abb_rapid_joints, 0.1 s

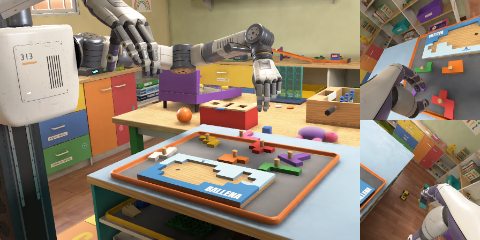R joints 105 33 -76 92 -108 92 -124, 609 -124 338, 0 0 -100, 100 0 0, 96, tips 15 -12 123, 21 106 124, 4 106 125, -13 107 122, -28 104 102. L joints 68 58 -50 69 99 -80 -48, 617 405 148, 0 0 -100, -59 81 0, 22, tips 15 -28 125, 24 -66 125, 7 -65 125, -10 -40 66, -22 -39 60. Torso joints 608. Camera 1130 -653 431, -59 76 -26, 80 60 -6
T_ROB_R: MoveAbsJ [105.4,33.0,-76.0,91.8,-107.9,92.3,-123.8], vmax, fine, tool0;
T_ROB_R: g_MoveTo 96.0;
T_ROB_R: Set_thumb [14.9,-12.0,123.1];
T_ROB_R: Set_index [21.1,105.6,124.2];
T_ROB_R: Set_middle [3.9,106.3,125.3];
T_ROB_R: Set_ring [-12.5,106.7,121.6];
T_ROB_R: Set_little [-28.1,104.4,102.2];
T_ROB_L: MoveAbsJ [68.1,57.6,-50.1,68.7,98.7,-79.7,-48.0], vmax, fine, tool0;
T_ROB_L: g_MoveTo 22.0;
T_ROB_L: Set_thumb [15.0,-28.5,124.6];
T_ROB_L: Set_index [23.7,-65.5,125.1];
T_ROB_L: Set_middle [6.5,-65.3,125.4];
T_ROB_L: Set_ring [-10.0,-40.1,66.3];
T_ROB_L: Set_little [-21.5,-39.0,59.9];
Set_torso [607.7];

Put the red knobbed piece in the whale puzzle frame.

T_ROB_R: MoveAbsJ [105.4,32.9,-76.0,91.7,-107.9,92.3,-123.8], vmax, fine, tool0;
T_ROB_L: MoveAbsJ [64.8,57.6,-50.0,68.7,98.7,-77.0,-49.6], vmax, fine, tool0;
T_ROB_L: g_MoveTo 22.2;
T_ROB_L: Set_thumb [15.1,-28.3,125.1];
T_ROB_L: Set_index [23.7,-65.6,125.0];
T_ROB_L: Set_middle [6.5,-65.7,125.0];
T_ROB_L: Set_ring [-10.0,-40.1,66.4];
T_ROB_L: Set_little [-21.3,-39.0,60.0];
